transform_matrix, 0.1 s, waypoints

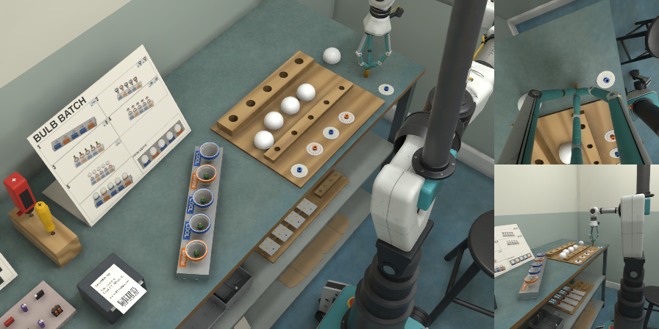R 387 -561 56, 0 0 -100, -59 81 0, 2, tips 0 -8 199, 4 2 199, -9 5 199. Base. Camera -160 900 1488, 35 -50 -79, -82 -57 0
matrix: -0.807 -0.590 -0.001 0.387 -0.590 0.807 -0.002 -0.561 0.002 0.000 -1.000 0.056; gripper: 0.002; thumb: 0.000 -0.008 0.199; index: 0.004 0.002 0.199; middle: -0.009 0.005 0.199
base: 0.000 0.000 0.000

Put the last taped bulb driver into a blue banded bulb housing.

matrix: -0.805 -0.593 -0.004 0.388 -0.593 0.805 -0.001 -0.554 0.004 0.001 -1.000 0.071; gripper: 0.000; thumb: 0.000 -0.004 0.198; index: -0.001 -0.001 0.197; middle: -0.002 0.001 0.197
